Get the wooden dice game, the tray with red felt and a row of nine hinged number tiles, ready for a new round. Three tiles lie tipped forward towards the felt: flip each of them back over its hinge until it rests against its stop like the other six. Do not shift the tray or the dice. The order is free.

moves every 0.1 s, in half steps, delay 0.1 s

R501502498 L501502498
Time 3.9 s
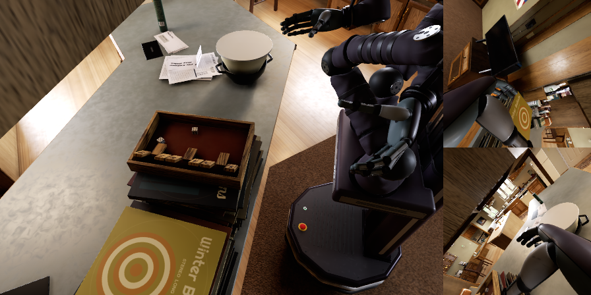C550 R553620470416514448451517585115t515476637i521609641m504609641r487610636l472611618e696619508 L558609345400506493491459591114t515524637i521391641m504391641r487390636l472389618e584640449

Lm500502500
Li498500500m500520499r500512501l500503502
Li496500500m500553482r501549491l498528508
Li495500500m502566459r502571464l501567494
Li496500500m503550444r504561438l505576460
Lr502528448l507547439
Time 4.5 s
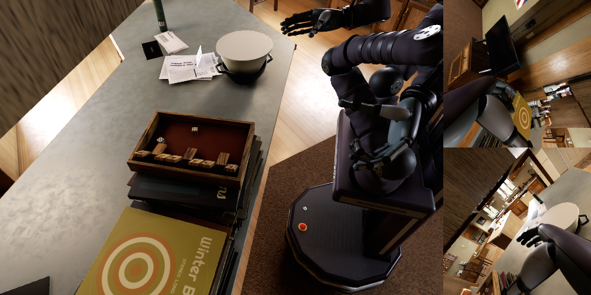C550 R553620470416514448451517585115t515476637i521609641m504609641r487610636l472611618e696619508 L558609345400506493491459591088t515525637i517391641m505453612r489452615l471439622e584640449

Lr501507474l504514453
Lm500501494r501501492l502499481
R499502497 Lt500499500i500501500r500501495l501499494
L500504496500506500500t500489502i500512500e522484501
L499506491497514501500t500487502e558466503
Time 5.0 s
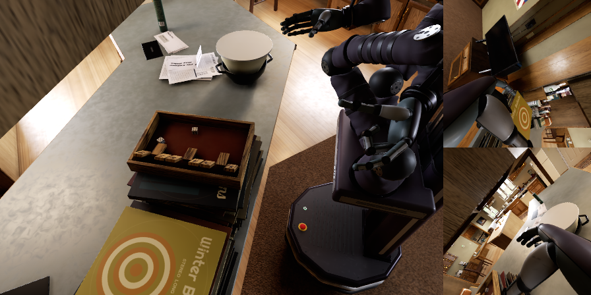C550 R553620470416514448451517585115t515476637i521609641m504609641r487610636l472611618e696619508 L558609345400506493491459591079t515523638i515394641m507465580r491468571l478469563e585639449

L499508487495526502500t500485502i500512500r500500499e604442501
L500510485492536503500i500512500e634422486
L498510484492542503500i500512500e632410466
L497512481490546502500i500512500e615406445
L493512482490546502500t500496498i500512500e596410430
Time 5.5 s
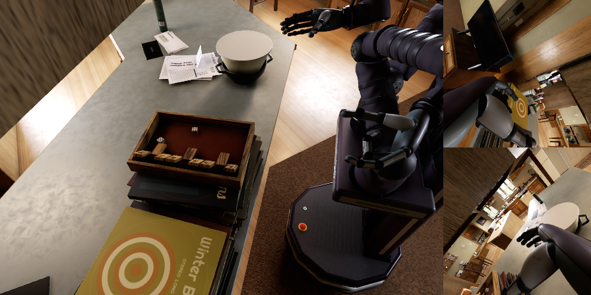C550 R553620470416514448451517585115t515476637i521609641m504609641r487610636l472611618e696619508 L557610344401505515512463592053t515507641i515413641m507465580r491468570l478469563e604628448

L490512483489546504500t500490499i500512500e583414418
L487510486489546504500t500489500i500512500e574420410
L487510486488546503500t500489500i500505500e565426404
L484512487488546502500t500491500i500505500e555434397
L483512488488546502500t500492500e546442393
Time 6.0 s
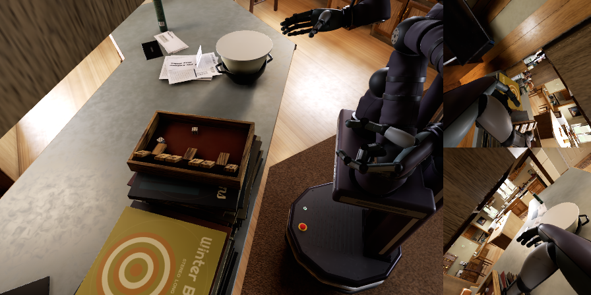C550 R553620470416514448451517585115t515476637i521609641m504609641r487610636l472611618e696618508 L556612342412505547544471585033t515495640i515428641m507465580r491468570l478469563e622610431

L480512491488546502500t500493500e535448393
L477512492487546501500t500501500i500505499m500500499e527454392
L475512493487546501500t501490499i501515496m500500496r500499497l500499497e517460394
L474512495487546501500t500499500i500499500m500501500r501500500l499500500e508466395
L470512498486546503500t500497499i500499500m500500501r500500501e501472398
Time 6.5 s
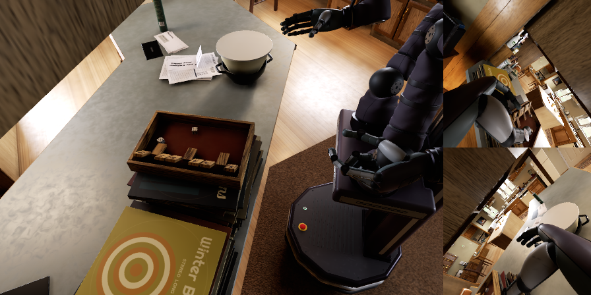C550 R553620470416514448451517585115t515476637i521609641m504609641r487610636l472611618e696619508 L552615342435511575573480566016t516483639i516440638m507465578r491468568l478468561e630597404

L470512500484546502500t499502500i499491502l500500502e493478401
L466512503484546502500e487482405
L463512504485546500500e480486411
L461514505484544502500
L457514508482544501500
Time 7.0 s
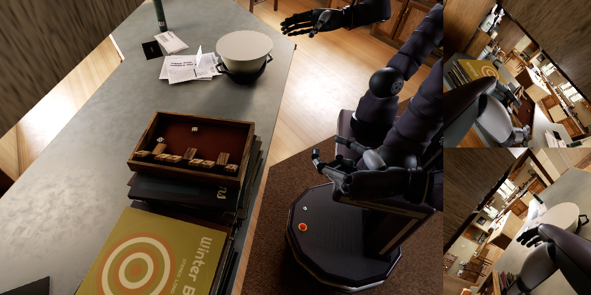C550 R553620470416514448451517585115t515476637i521609641m504609641r487610636l472611618e696619508 L547617343464521591591487539022t515485639i515431640m507465580r491468570l478468563e627593383

L457514510480544500500
L453514512480544500500
L452514516480544500500
L448516519480542502500
L445516522477542503500
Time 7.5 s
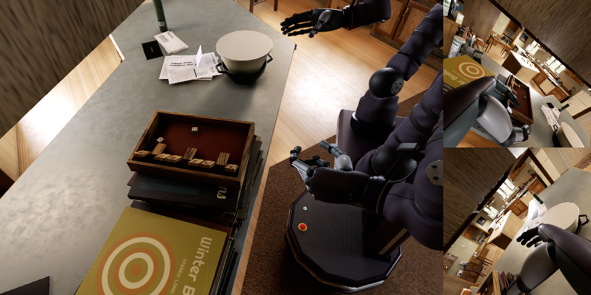C550 R553620470416514448451517585115t515476637i521609641m504609641r487610636l472611618e696619508 L539620346491533594599490513022t515485639i515431640m507465580r491468570l478468563e622593370

L442516523475540502500
L439516526475540502500
L437518530473538502500
L433520534472538503500
L431520538470536504500
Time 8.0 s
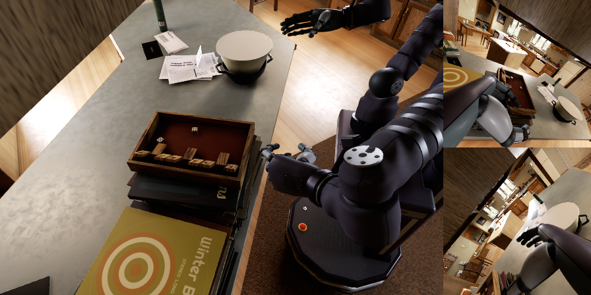C550 R553620470416514448451517585115t515476637i521609641m504609641r487610636l472611618e696619508 L528625350518549585598491484022t515485639i515431640m507465580r491468570l478468563e612595357

L427522543467534505500
L424522545465532506500
L423524547464528508500
L424526550463524510500
L426528551462520512500
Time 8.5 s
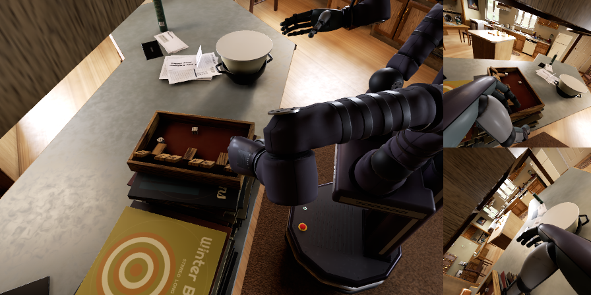C550 R553620470416514448451517585115t515476637i521609641m504609641r487610636l472611618e696619508 L513630358535569564592488463022t515485639i515431640m507465580r491468570l478468563e600600348

L427528553459516515500
L431530555458512517500
L435530555456508520500
L442532553456504520500
L451530548456500522500
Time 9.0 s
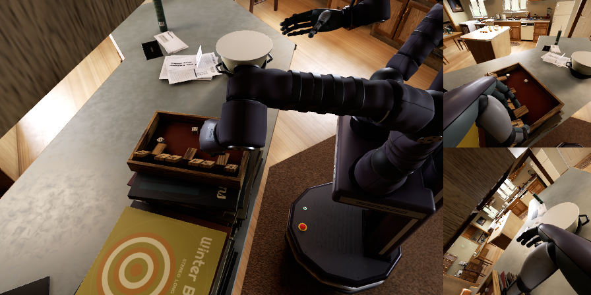C550 R552620470415514448451517585115t515476637i521609641m504609641r487610636l472611618e696619508 L497637368532588536589485457022t515485639i515431640m507465580r491468570l478468563e591602347

L460530546457496525500
L471530542458494526500
L479530539459492528500
L488530534459492528500
L494528530459490528500
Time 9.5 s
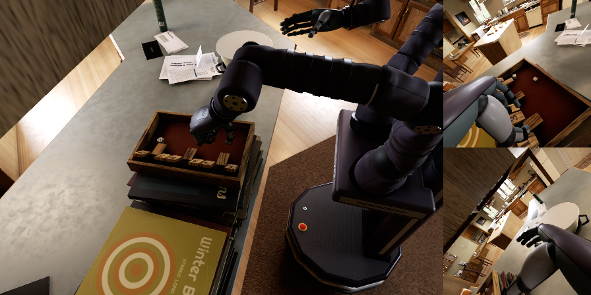C550 R553620470416514448451517585115t515476637i521609641m504609641r487610636l472611618e696619508 L488645376513599505593490465022t515485639i515431640m507465580r491468570l478468563e595600351

L499528528460490526500
L505528524460488526500
L508526521462490527500
L514524519465490526500
L514520517468492523500
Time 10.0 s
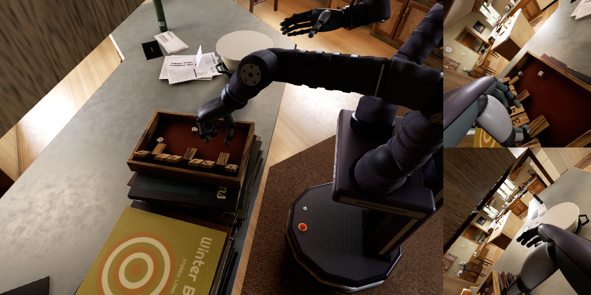C550 R553620470416514448451517585115t515476637i521609641m504609641r487610636l472611618e696619508 L487649379496598480596498473022t515485639i515431640m507465580r491468570l478468563e602597353

L514518513472494519500
L512514507479496513500
L507510503487498510500
hold
hold
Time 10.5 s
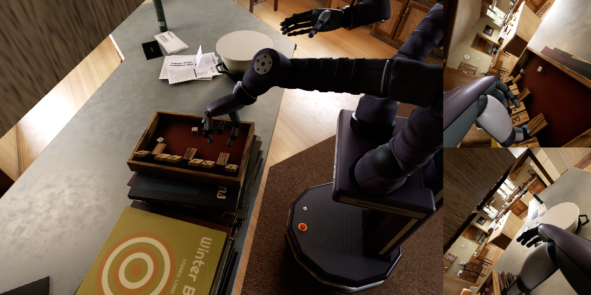C550 R553620470416514448451517585115t515476637i521609641m504609641r487610636l472611618e696619508 L489652381486592463597505476022t515485639i515431640m507465580r491468570l478468563e607596355

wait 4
L503502499
L503504499
hold
hold
hold
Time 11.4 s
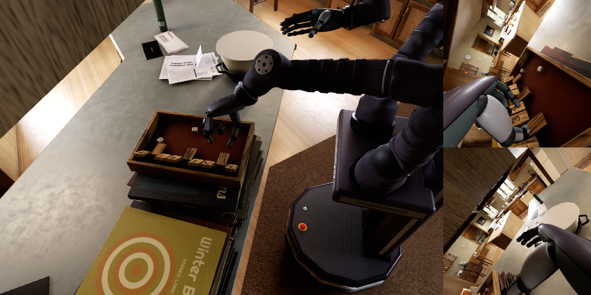C550 R553620470416514448451517585115t515476637i521609641m504609641r487610636l472611618e696619508 L489652380486592463597506476022t515485639i515431640m507465580r491468570l478468563e607596355

L509528499
L513554499
L515570500
L511568500
L506556501
L502544501501500498500t500494500i500504500
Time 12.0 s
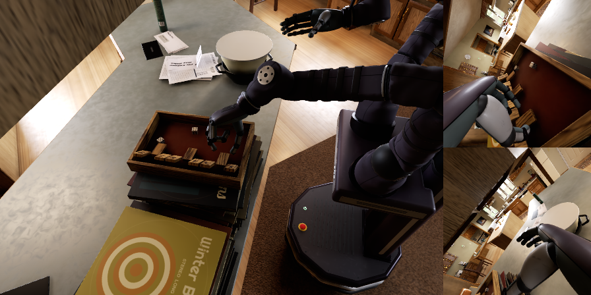C550 R553620470416514448451517585115t515476637i521609641m504609641r487610636l472611618e696619508 L491663381486592463597506476022t515485639i515431640m507465580r491468570l478468563e607596355

L500528500
L500518500t500494500i500504500
L500508500t500496500i500504500
L502500501t500501500i500504500
L500486500497500501500i500504500
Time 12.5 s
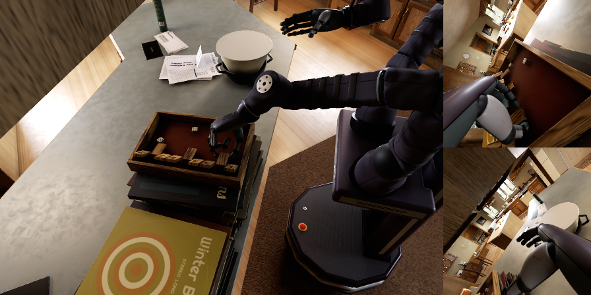C550 R553620470416514448451517585115t515476637i521609641m504609641r487610636l472611618e696619508 L491668381487592463597505477014t515480639i515436640m507465580r491468570l478468563e606596354

L501470498495500502500t500499500i500501500
L499458491495498502500t500496500i500503499m500500498r500500498l500500498
L499452482495498502500m500500496r500500497l500500497e513496510
L494456469493500501500i500504499r500500496e513496510
L491462459493500501500t500497499m500500496r500499497l500499497
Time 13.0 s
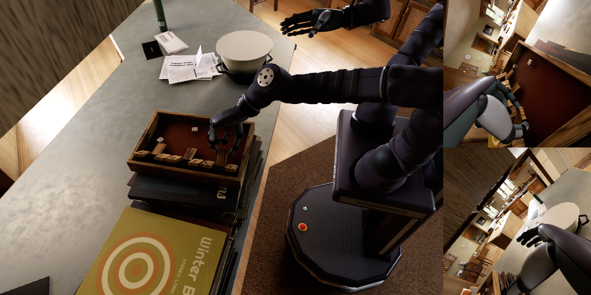C550 R553620470416514448451517585115t515476637i521609641m504609641r487610636l472611618e696619508 L491661380486591461597505477013t515479640i515438641m507465578r491468569l478468561e608596355

L489476454493500501500r500499497
L488488451493500501500
L490500457l500500499
L494506465495500502500i501503499
L496506479t500499500i500501500
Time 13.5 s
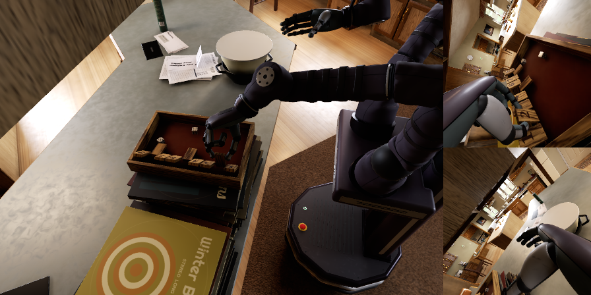C550 R553620470416514448451517585115t515476637i521609641m504609641r487610636l472611618e696619508 L489656369485589456597505477013t515479639i515438641m507465574r491467565l478467558e609596356

L498504488t500501500i500499500l500500501
L499498493t500503500i500497500
L498494499t500505500i500495500
L488490517503500499500t500507500i500494500m500500503r500501503l500501502
L476490540t500504500m500500504r500501504l500501503
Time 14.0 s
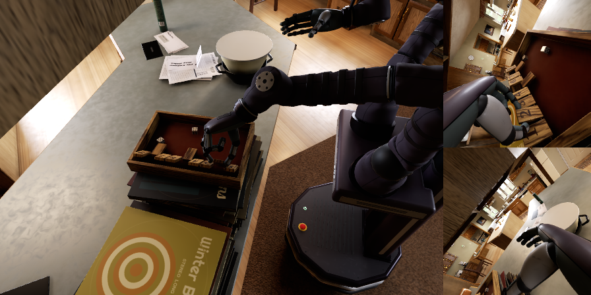C550 R553620470416514448451517585115t515476637i521609641m504609641r487610636l472611618e696619508 L488656367484588455597505477017t515482639i515435641m507465574r491467564l478467559e610596356

L452494560505500498500m500500504r500501504
L431502568507500499500m500500503r500500503l500500502
L416514568507500499500
L413524565507500499500
L427530553
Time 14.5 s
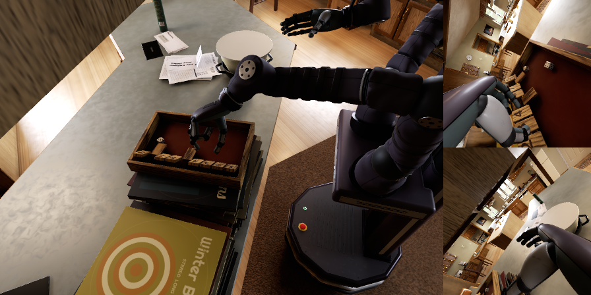C550 R553620470416514448451517585115t515476637i521609641m504609641r487610636l472611618e696619508 L478655378486590458597505477023t515486639i515431641m507465579r491468570l478468562e594600352

L446530540504500500500
L471522522
hold
hold
hold
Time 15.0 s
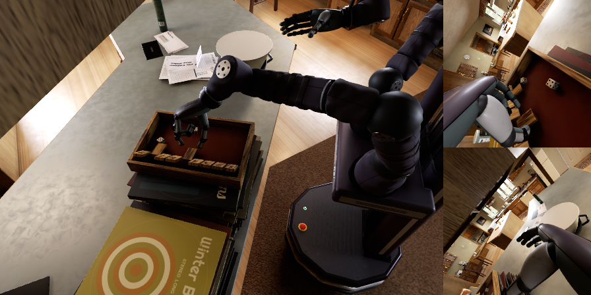C550 R552620470416514448451517585115t515476637i521609641m504609641r487610636l472611618e696619508 L466660387487591461597504477023t515486639i515431641m507465579r491468570l478468562e579606351

L502522501
L502538501
L502546501501500503500
L502538501t500495500i500505500
L502526501
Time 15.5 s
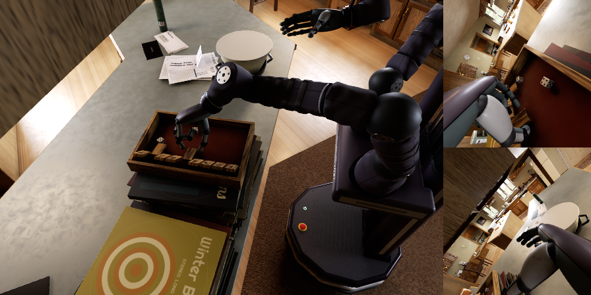C550 R552620470416514448451517585115t515476637i521609641m504609641r487610636l472611618e696619508 L466665387486591461597505477023t515486639i515431641m507465579r491468570l478468562e578606351

L503516499t500495500i500505500
L503506499t500496500i500506500
L503498499t500496500
L502484501498500499500t500501500i500506500
L503470499496500500500t500499500i500503499
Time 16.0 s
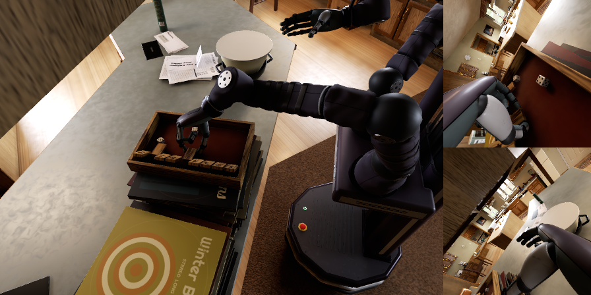C550 R552620470416514448451517585115t515476637i521609641m504609641r487610636l472611618e696619508 L466668387485591461597506477014t515480640i515438641m507465579r491468570l478468562e578607351

L499456491495500502500t500497499i501504498m500500498r500500498l500500498
L499452482493500501500t500495499i501504498m500500496r500499497l500500497
L496454470493500501500r500500496
L493462460493498501500t500496500m500500497r500499497l500499498e507500494
L490476452495498502500m500500498l500499498e507500490
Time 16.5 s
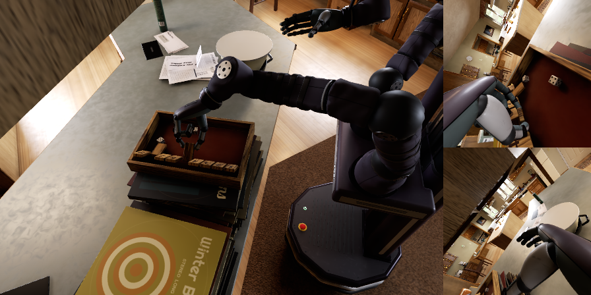C550 R553620470416514448451517585115t515476637i521609641m504609641r487610636l472611618e696619508 L466658384485589457597505477013t515480639i515439640m507465576r491467566l478468560e579606351

L491488450495498502500r500499499
L493498456495500502500
L495504465495500502500t500497500i500503500
L496506479t500499500i500501500
L498504488t500501500i500499500
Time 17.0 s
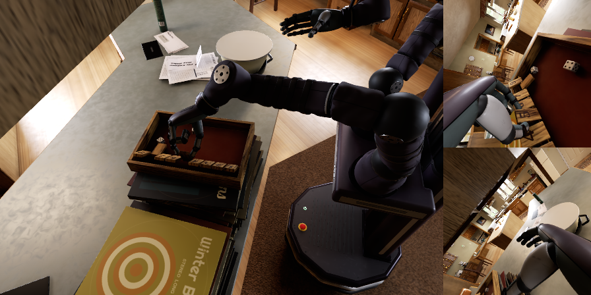C550 R552620470416514448451517585115t515476637i521609641m504609641r487610636l472611618e696619508 L464656375484587454597506477013t515480640i515438641m507465574r491466565l478467558e581606350

L501500494t500504500i500497500
L500494500t500505500i500495500
L490490518t500506500i500493500m500500503r500501502l500501502
L476488540503500499500t500503500m500500504r500501504l500501504
L453494558505500498500t500501500m500500505
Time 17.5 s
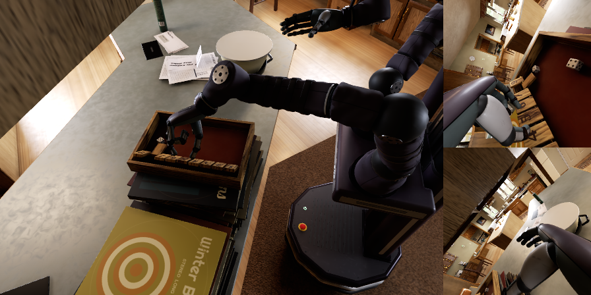C550 R553620470416514448451517585115t515476637i521609641m504609641r487610636l472611618e696619508 L462655375484587454597506477022t515486640i515432641m507465576r491467566l478468559e580606349

L431500568507500499500r500501503
L418512569507500499500l500500501
L415522566507502499500
L429528552
L447530538504500500500
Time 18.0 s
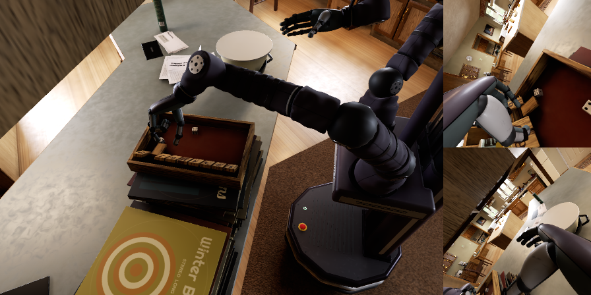C550 R552620470416514448451517585115t515476637i521609641m504609641r487610636l472611618e696619508 L447657389485590458597505477024t515486640i515430641m507465579r491468570l478468562e562615355

L471522522502500501500
hold
hold
hold
hold
L503520497e498506490
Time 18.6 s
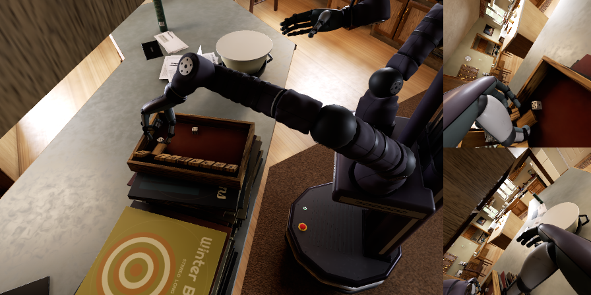C550 R553620470416514448451517585115t515476637i521609641m504609641r487610636l472611618e696619508 L442660393485590459597505477024t515486640i515430641m507465579r491468570l478468562e555621360

L504536495500502500500
L504544495
L503536497t500495500i500506500
L503524499502502501500
L502514501t500495500i500506500
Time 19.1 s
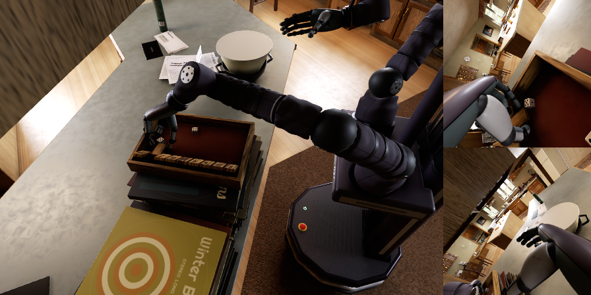C550 R552620470416514448451517585115t515476637i521609641m504609641r487610636l472611618e696619508 L442666392485590459597505476020t515484640i515433641m507465579r491468570l478468562e555622358

Lt500495500i500506500
L503498499t500496500i500506500
L503484499497500501500t500495500i500503500
L503468497495500502500t500497499i500504498m500500499r500499499
L501456492493500501500m500500497r500499497l500500498
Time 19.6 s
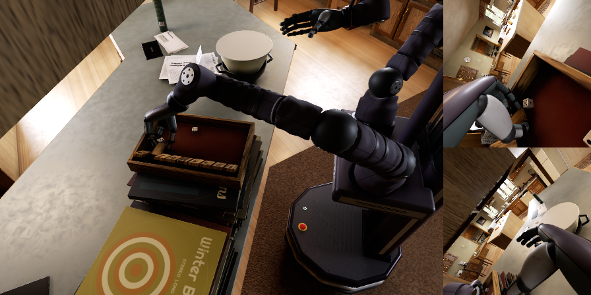C550 R552620470416514448451517585115t515476637i521609641m504609641r487610636l472611618e696619508 L442666392484590459597506475013t515480640i515438642m507465579r491468570l478468562e555622357

L499452482493498501500m500500496l500500497
L494456469493498501500m500500496r500499497
L492464457
L492476453495500502500r500500498l500499498
L491486450495500502500
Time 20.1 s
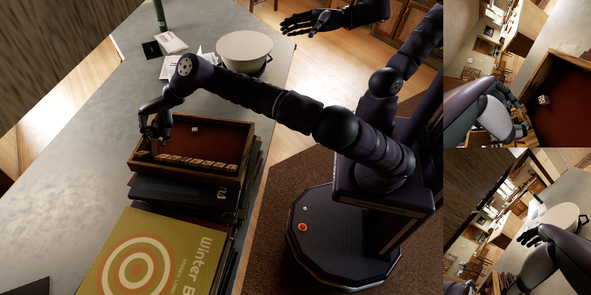C550 R552620470416514448451517585115t515476637i521609641m504609641r487610636l472611618e696619508 L440657387484588455597505476013t515480640i515438641m507465575r491466566l478468559e555621359

L492498457493500501500
L494504465495500502500i501503499m500500499
L497506477t500499500i500501500m500500499
Lt500501500i500499500m500500501l500500501
Lt500503500i500496500m500500501
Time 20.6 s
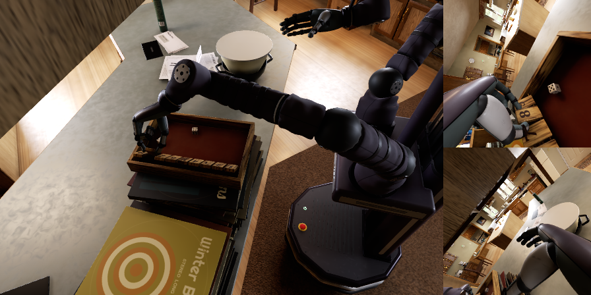C550 R552620470416514448451517585115t515476637i521609641m504609641r487610636l472611618e696619508 L438656379483586452597506476014t515480640i515438641m507465574r491467565l478467558e556620357

Lt500505500i500495500
Lt500507500i500493500m500500502r500500503l500501502
Lt500506500i500496500m500500504r500501504l500501503
Lt500505500r500501504l500501503
Lm500500503
